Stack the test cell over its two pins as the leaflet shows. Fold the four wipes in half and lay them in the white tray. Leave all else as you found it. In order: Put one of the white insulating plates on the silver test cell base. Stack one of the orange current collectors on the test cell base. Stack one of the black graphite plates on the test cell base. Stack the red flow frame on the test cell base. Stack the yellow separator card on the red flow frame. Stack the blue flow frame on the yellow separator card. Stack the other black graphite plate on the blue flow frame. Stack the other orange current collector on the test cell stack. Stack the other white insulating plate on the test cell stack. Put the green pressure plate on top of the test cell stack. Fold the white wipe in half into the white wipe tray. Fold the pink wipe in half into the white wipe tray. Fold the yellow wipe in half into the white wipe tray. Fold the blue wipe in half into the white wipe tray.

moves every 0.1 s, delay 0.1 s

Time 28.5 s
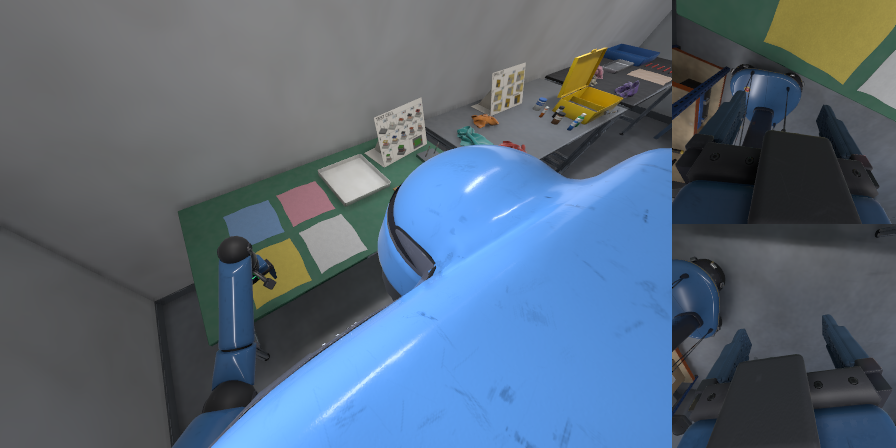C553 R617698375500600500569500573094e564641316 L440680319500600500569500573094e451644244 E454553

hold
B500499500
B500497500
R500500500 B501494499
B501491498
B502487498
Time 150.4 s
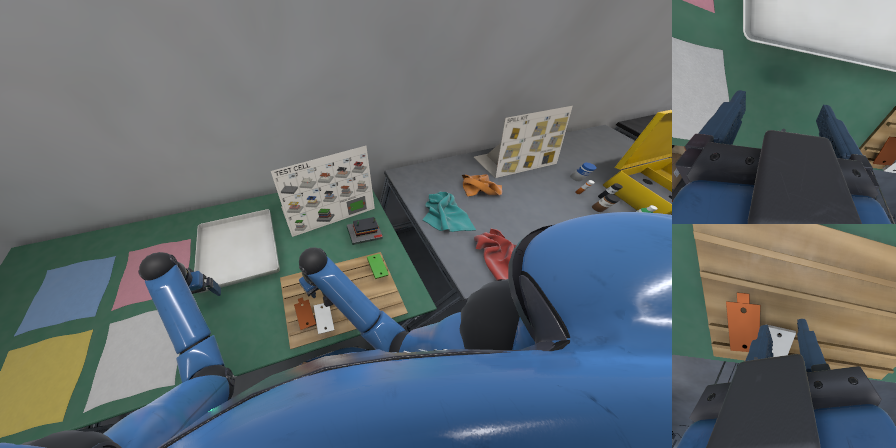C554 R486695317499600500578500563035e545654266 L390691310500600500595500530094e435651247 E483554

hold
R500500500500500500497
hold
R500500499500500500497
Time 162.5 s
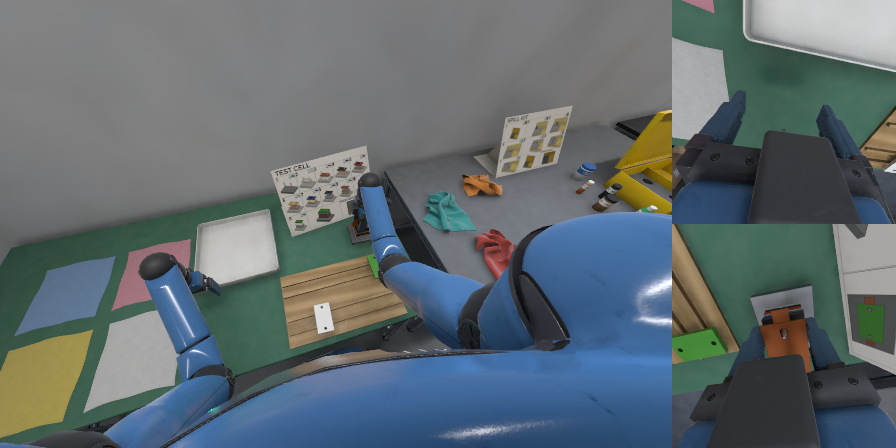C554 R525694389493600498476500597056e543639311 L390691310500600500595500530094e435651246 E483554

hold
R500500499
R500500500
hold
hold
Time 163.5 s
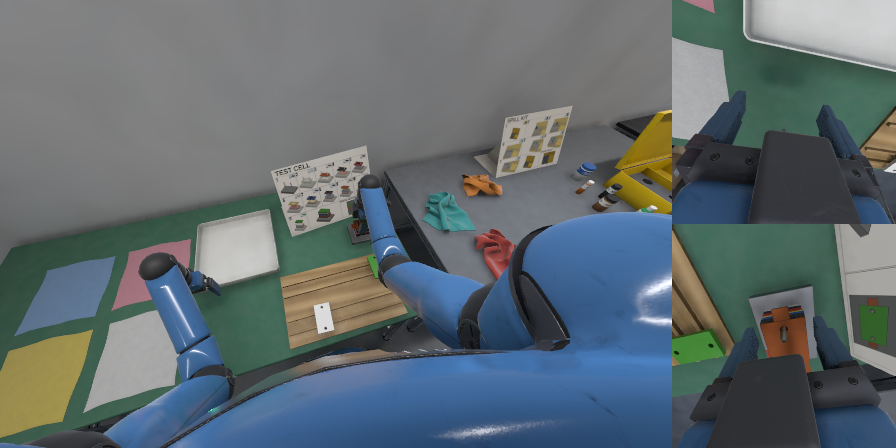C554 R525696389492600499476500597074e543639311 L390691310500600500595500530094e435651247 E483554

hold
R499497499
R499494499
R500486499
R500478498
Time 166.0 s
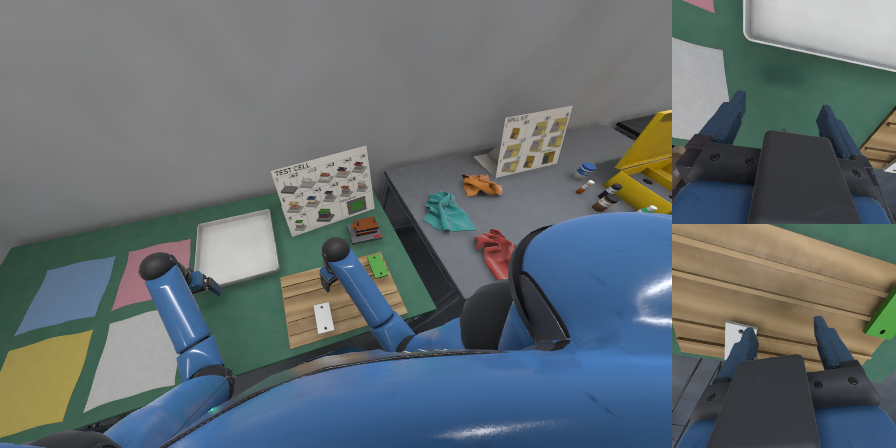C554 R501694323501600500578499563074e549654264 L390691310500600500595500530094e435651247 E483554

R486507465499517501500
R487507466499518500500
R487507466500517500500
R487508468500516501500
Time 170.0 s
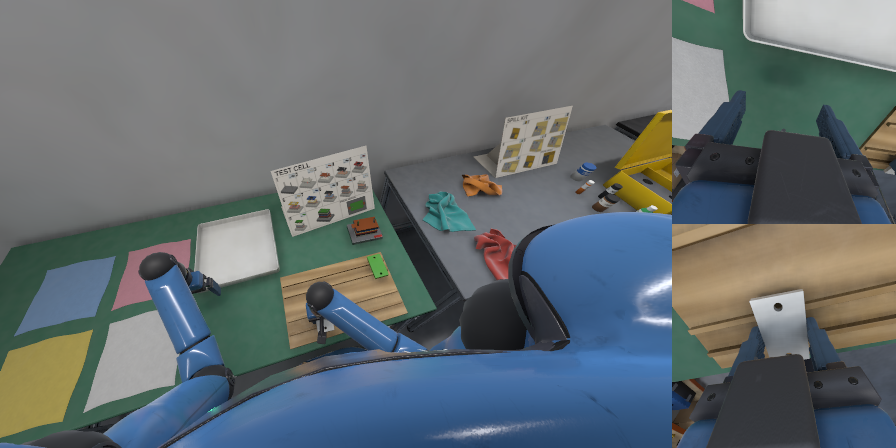C554 R492708298500600500597500524056e559654256 L390691310500600500595500530094e435651247 E483554

R501485500
R501485502500499500500
R503487506500497500500
R505489511500495500500
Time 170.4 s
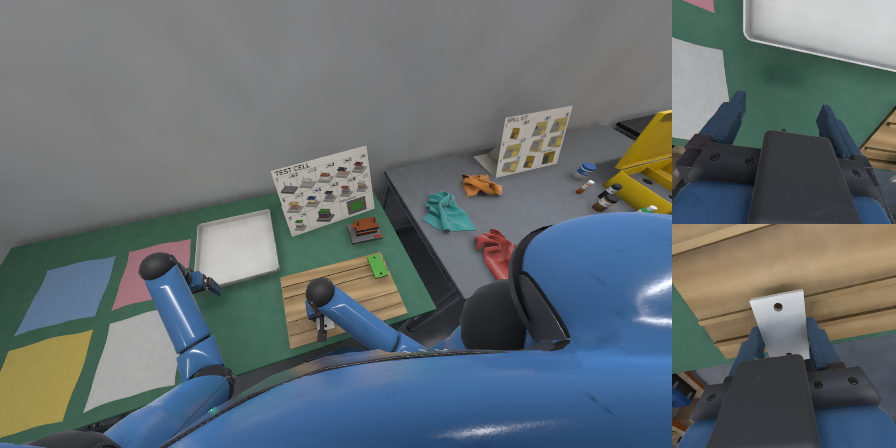C554 R492702299500600500597501525056e559654256 L390691310500600500595500530094e435651247 E483554

R507491516500492500500
R510492521500489500500
R511493524500488499500
R512494525500488499500
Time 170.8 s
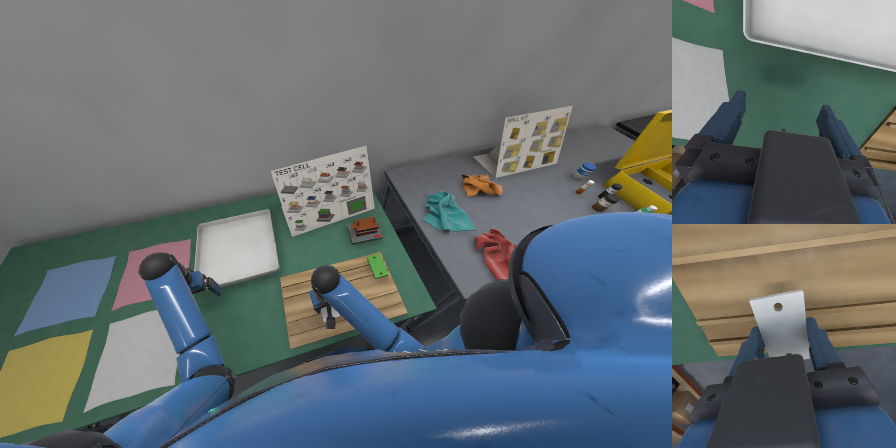C554 R496698307499600499593501538056e557654256 L390691310500600500595500530094e435651247 E483554

R512494525501488500500
R511494525501488500500
R511494525500487499500
R512494525500487499500
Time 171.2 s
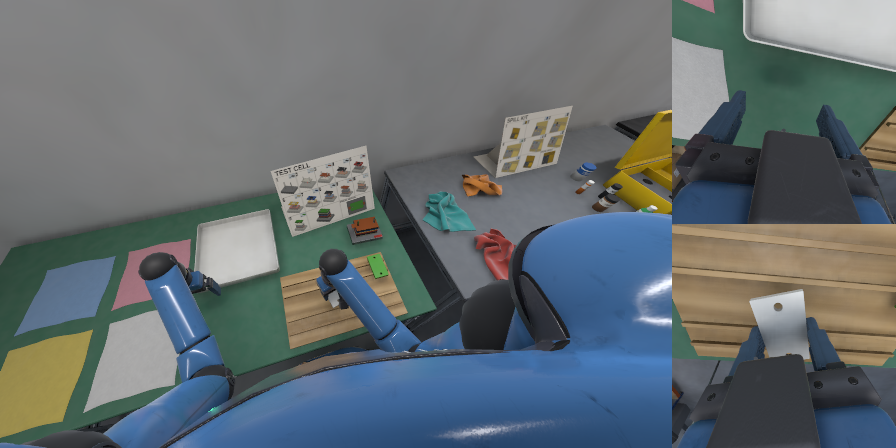C554 R500696318500600499584501555056e553654259 L390691310500600500595500530094e435651247 E483554

R512494525501488500500
R511493525501488500500
R512493524500488500500
R512494524500488500500
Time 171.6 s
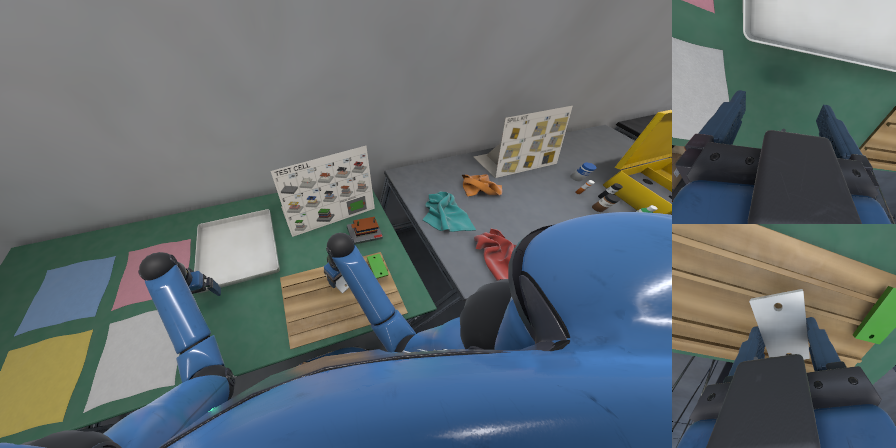C554 R505693329500600500572500570056e549654264 L390691310500600500595500530094e435651247 E483554

R512494525501488500500
R512493525501488499500
R511493525501488499500
R511494525500488500500
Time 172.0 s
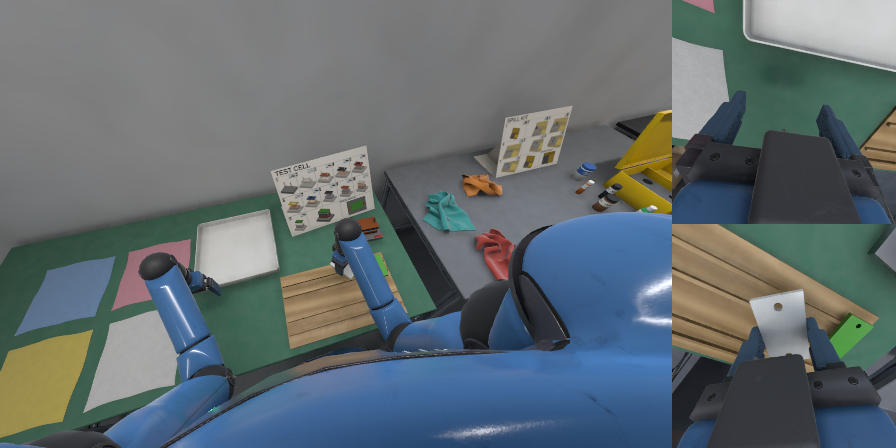C554 R511690340500600500558500582056e546654271 L390691310500600500595500530094e435651247 E483554

R512494525500487500500
R512493525501487500500
R511493525501488500500
R511494525500488499500
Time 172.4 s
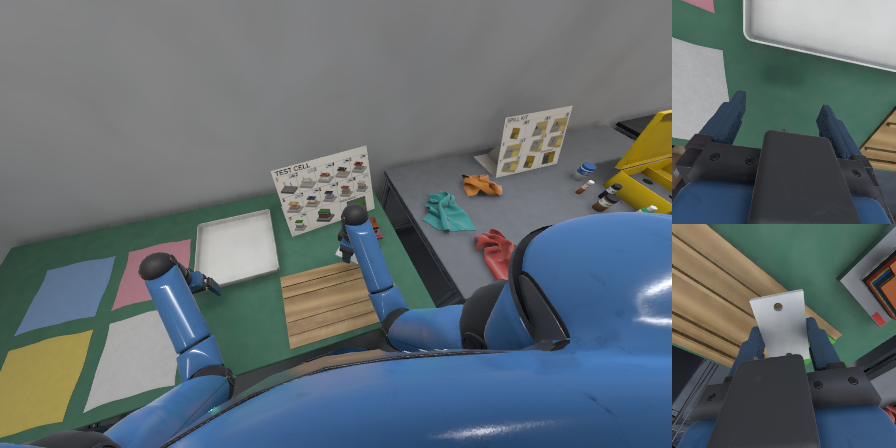C554 R515688351500600500541500591056e544652279 L390691310500600500595500530094e435651246 E483554

R512494525500488499500
R512494525500488500500
R512496525501488500500
R512497525501488500500
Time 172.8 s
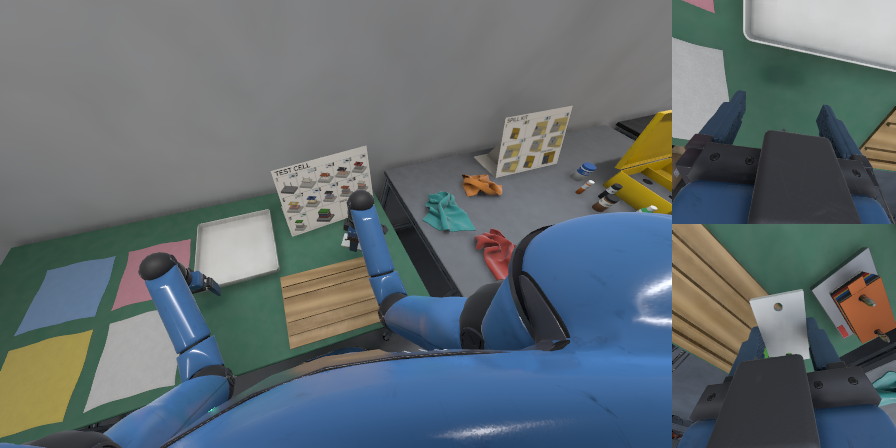C554 R520686363500600499523501597056e542650288 L390691310500600500595500530094e435651246 E483554

R512498525500488500500
R512498525500488500500
R511499525501488500500
R511499525501488500500
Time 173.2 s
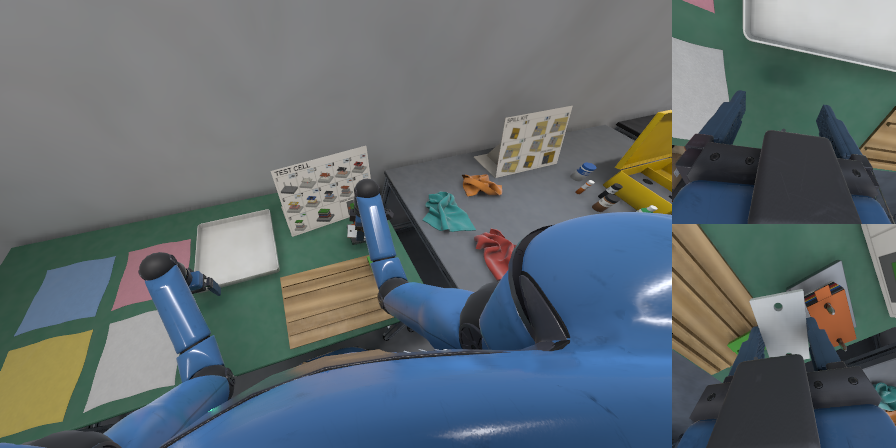C554 R526685374500600500504500600056e542646297 L390691310500600500595500530094e435651246 E483554

R512498525500488500500
R512498525500488500500
R511500523501489500500
R510501521501490500500
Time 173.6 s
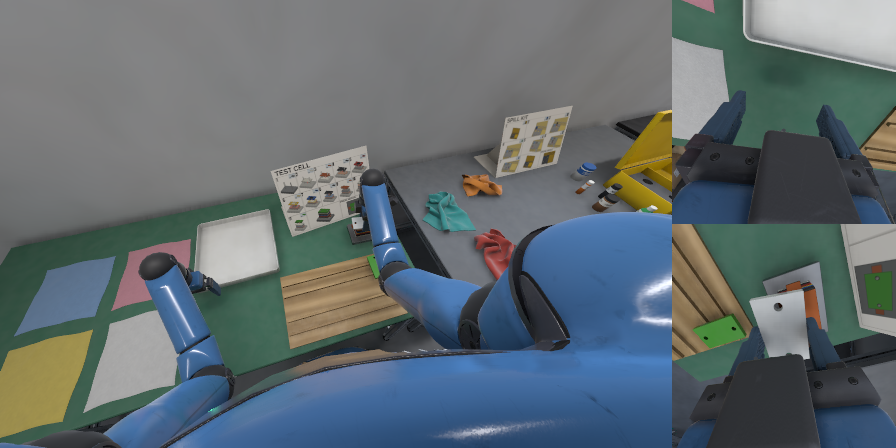C554 R530685385500600499485501599056e543642307 L390691310500600500595500530094e435651246 E483554

R507502515500493499500
R504503509501496499500
R502503504501498500500
R501503501
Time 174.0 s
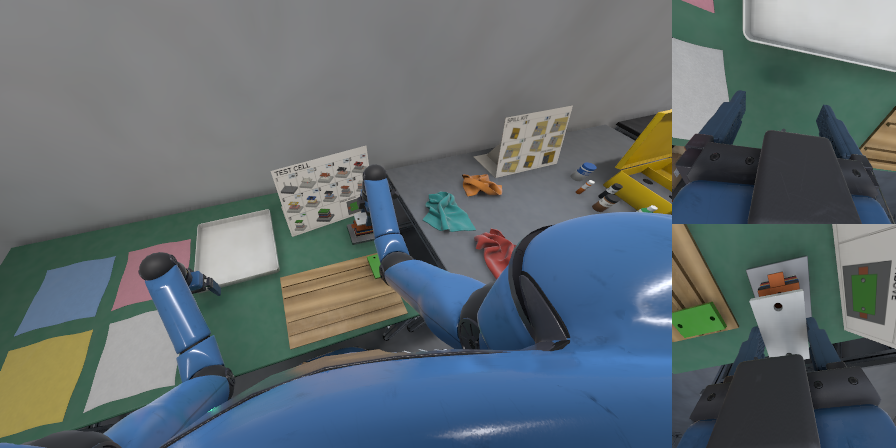C554 R533687391500600500476500597056e544638312 L390691310500600500595500530094e435651246 E483554

hold
hold
R500500500
hold
hold
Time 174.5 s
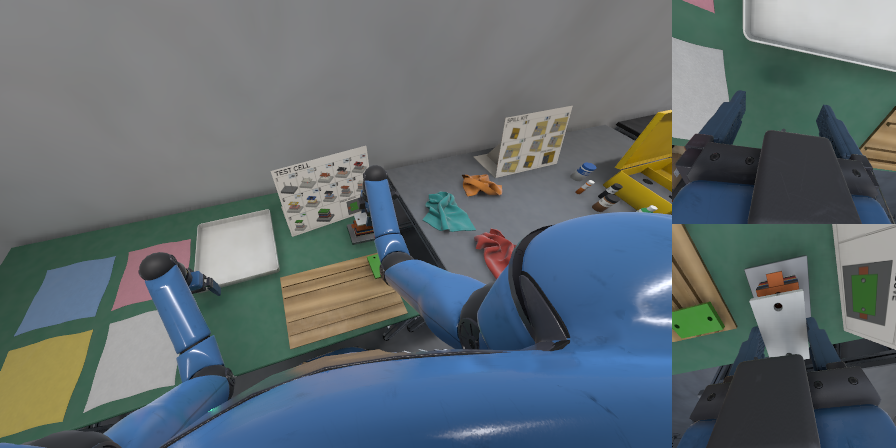C554 R533687391500600500476500597056e544638312 L390691310500600500595500530094e435651247 E483554

hold
R500500499
hold
R500502500
R500504500
R500507499
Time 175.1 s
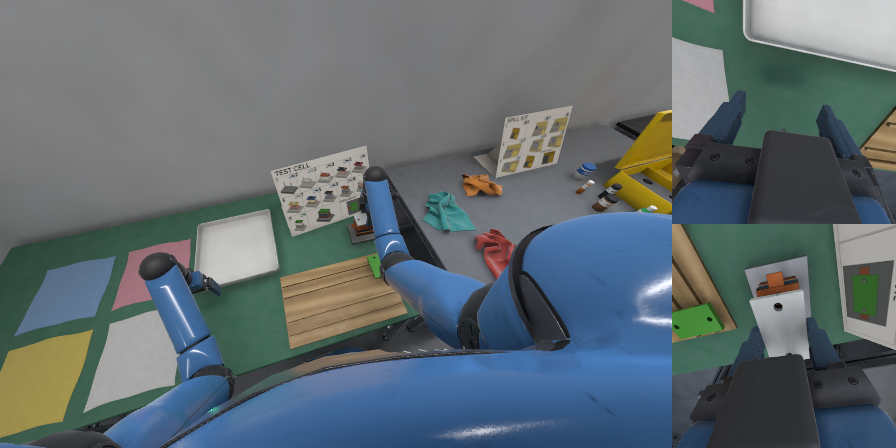C554 R533688391500600500476500597056e544638312 L390691310500600500595500530094e435651247 E483554

R500508499
R500509500
R500510500
R500509500
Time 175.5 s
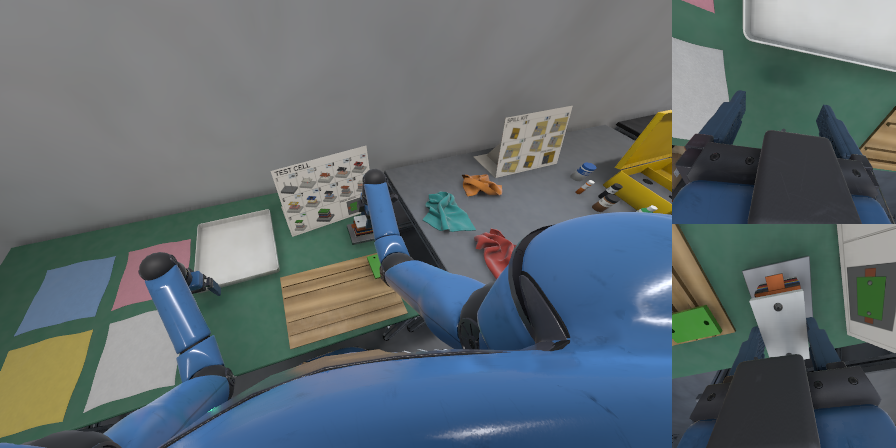C554 R533692391500600500476500597056e544639312 L390691310500600500595500530094e435651247 E483554

R500506499
R500503500
hold
hold
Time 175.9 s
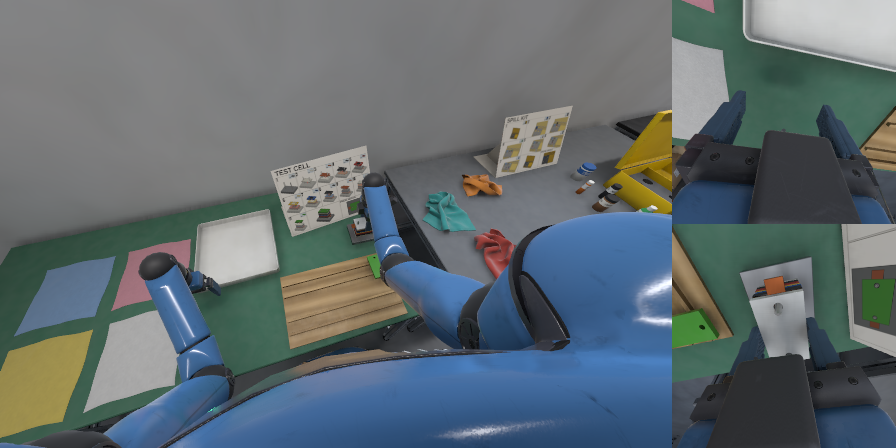C554 R533695391500600500476500597056e544639312 L390691310500600500595500530094e435651246 E483554

hold
R500500499500500500520
hold
hold
R500499500
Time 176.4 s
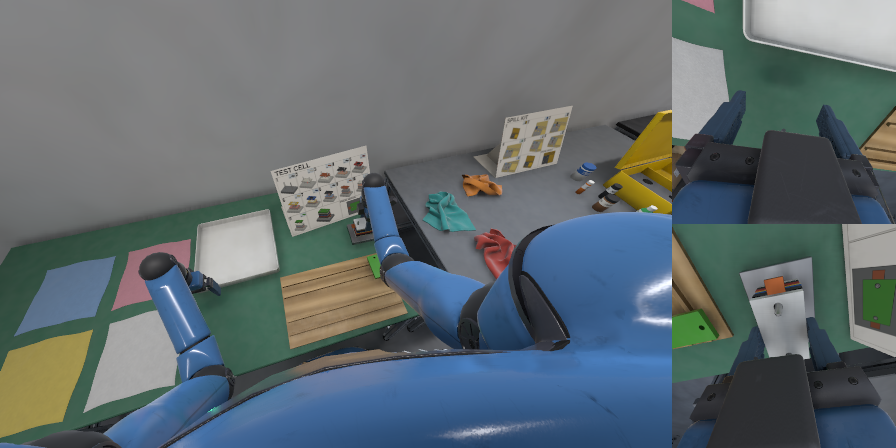C554 R533695391500600500476500597063e544639312 L390691310500600500595500530094e435651246 E483554

hold
hold
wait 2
R500498500
R500495500
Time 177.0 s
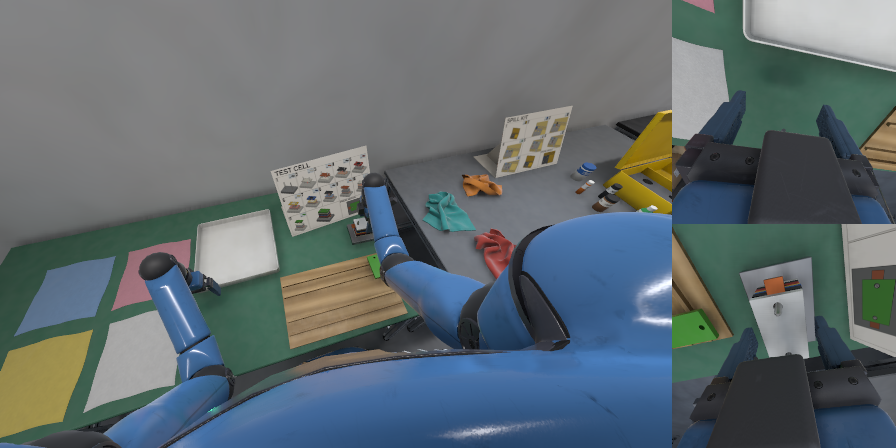C554 R533695391500600500476500597076e544639312 L390691310500600500595500530094e435651247 E483554

R500487500
R500480499500501500500
R501479495500504500500
R502483491500508500500
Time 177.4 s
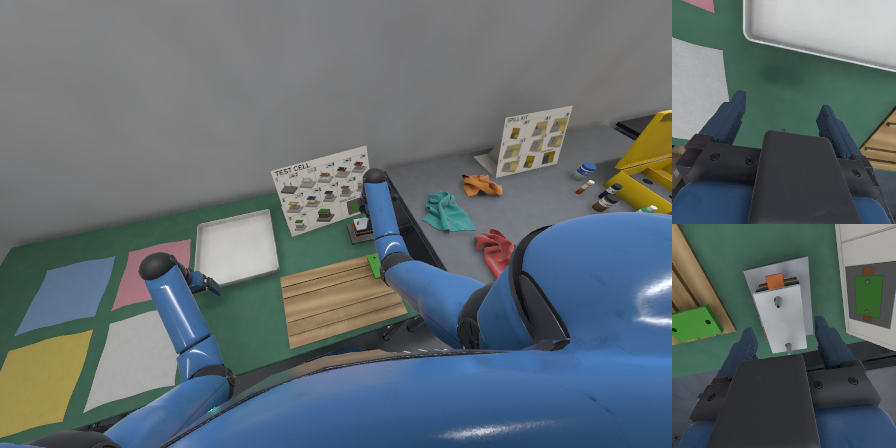C554 R533689391500600500477500597076e544639312 L390691310500600500595500530094e435651246 E483554

R503491488500512500500
R504497485499515500500
R504501483499516500500
R503501484500517500500
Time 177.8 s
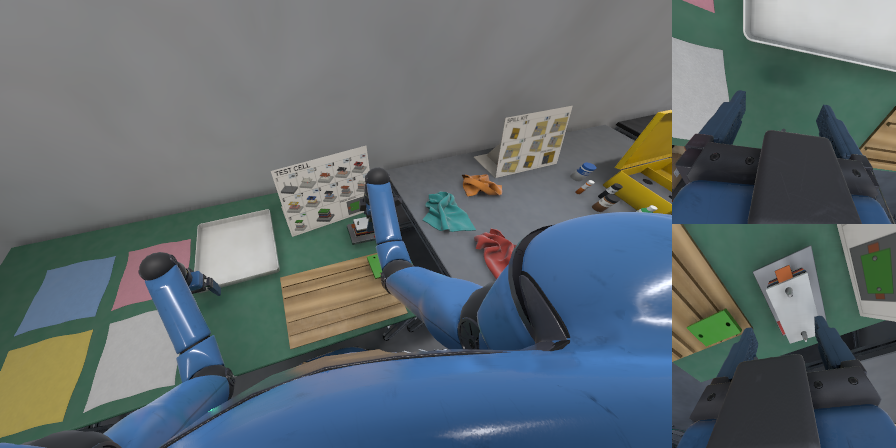C554 R535685385500600500497500600076e545641308 L390691310500600500595500530094e435651247 E483554

R504502483500517500500
R504502483500517500500
R504503483500517500500
R504505483500517500500
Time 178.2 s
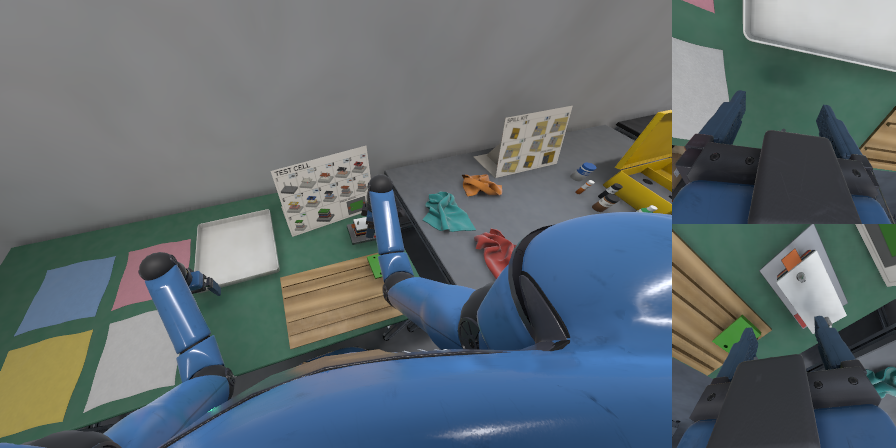C554 R536686378500600501523499597076e546645301 L390691310500600500595500530094e435651247 E483554

R504507483499516500500
R503507484499516500500
R503507484500517500500
R504507483500517500500
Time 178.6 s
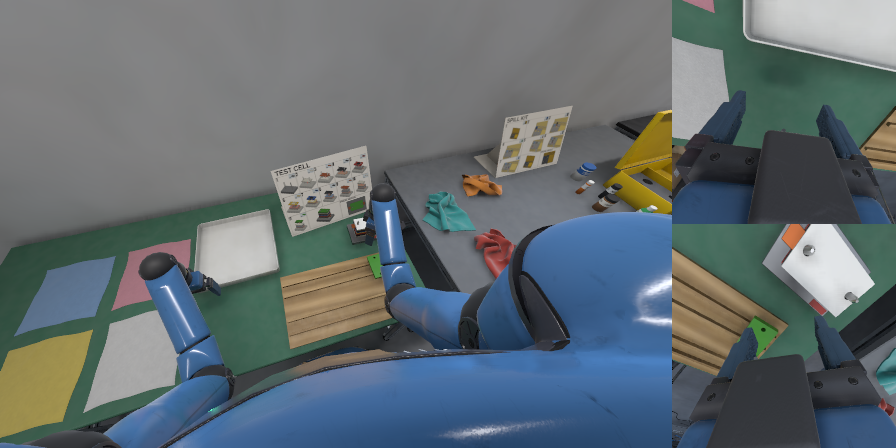C554 R538689371500600500547500588076e547648294 L390691310500600500595500530094e435651247 E483554

R504507483500517500500
R504507483500517500500
R504507483500517500500
R504507483500516500500
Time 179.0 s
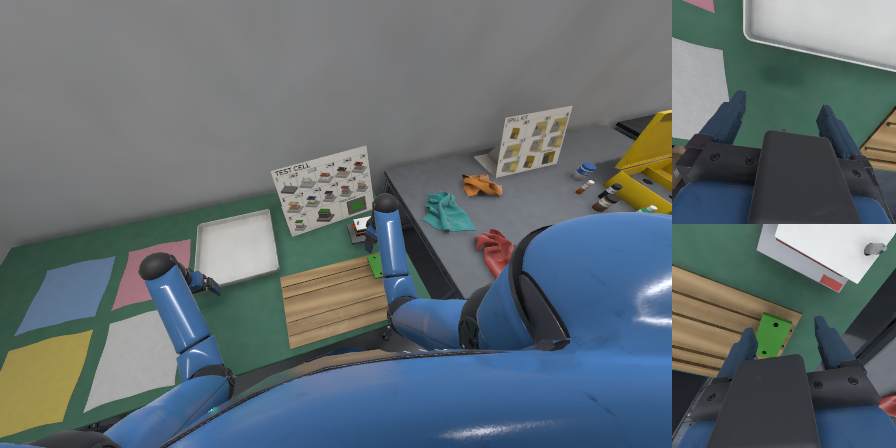C554 R540692363500600500568500573076e548651286 L390691310500600500595500530094e435651247 E483554

R504507484500516500500
R504506484500517500500
R504507483500517500500
R503507483500517500500
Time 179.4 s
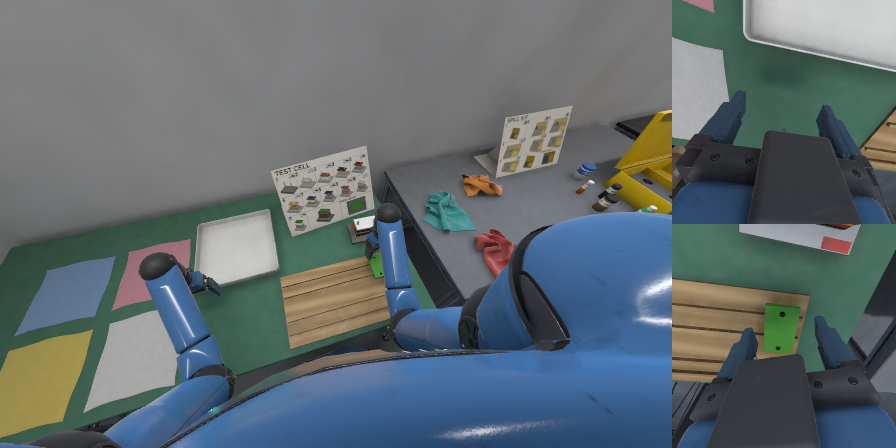C554 R542695356501600500585499553076e549653279 L390691310500600500595500530094e435651247 E483554

R503507484500516501500
R503508485500515501500
R503512489499511500500
R502514494499506500500
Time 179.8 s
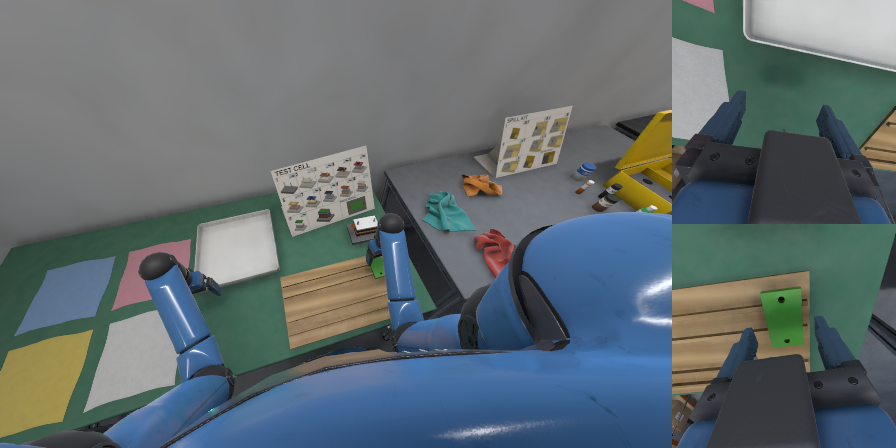C554 R543699349500600500595500532076e550654271 L390691310500600500595500530094e435651247 E483554

R501517497500503500500
R500518499
R500517500
R500514500
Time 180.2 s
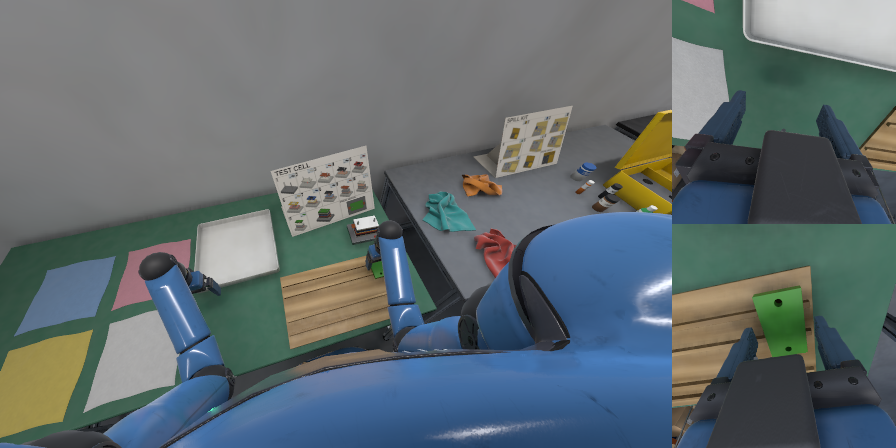C554 R543707348500600500596500528076e550654269 L390691310500600500595500530094e435651247 E483554

R500509499
hold
R500501500
hold
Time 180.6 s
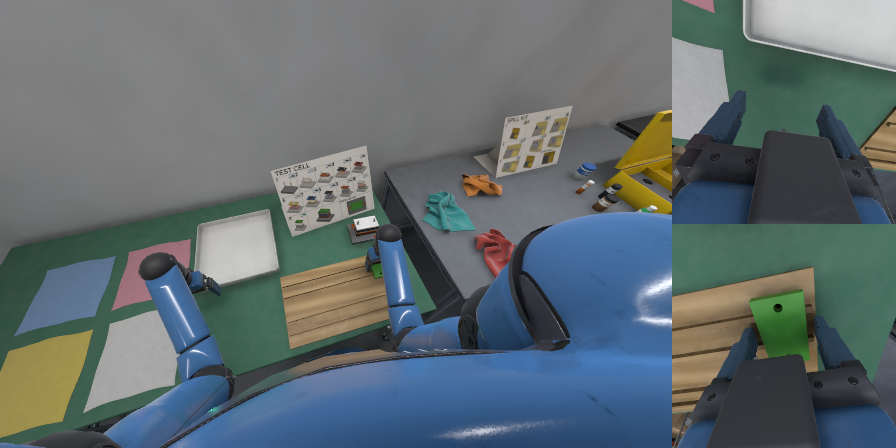C554 R543710348500600500596500528076e550654268 L390691310500600500595500530094e435651247 E483554

hold
hold
R500499500500500500497
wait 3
R500500500500500500497
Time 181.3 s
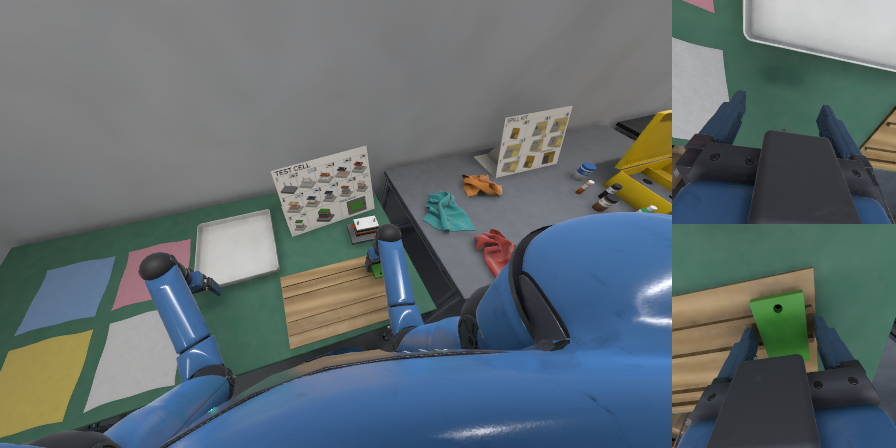C554 R543710348500600500596500528073e550654268 L390691310500600500595500530094e435651247 E483554

R500500500500500500497
R500500500500500500497
R500500500500500500497
R500500500500500500497
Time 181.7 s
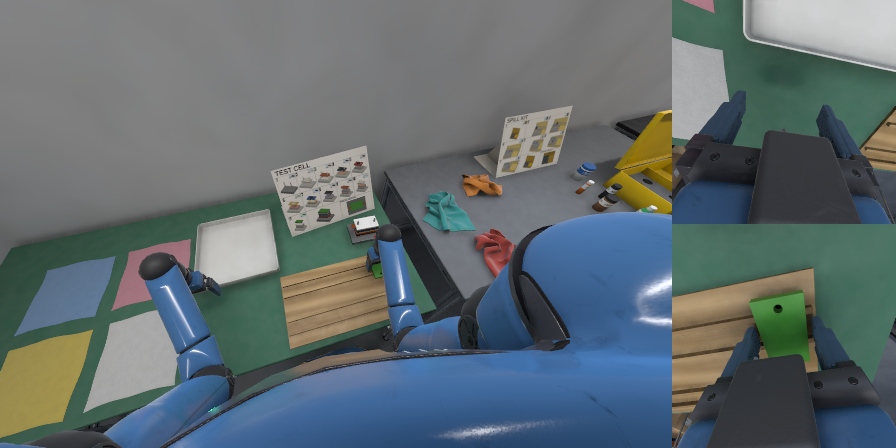C554 R543710348500600500596500528067e550654269 L390691310500600500595500530094e435651247 E483554

R500500499500500500497
R500499499500500500497
R500499500500500500497
R500500500500500500497
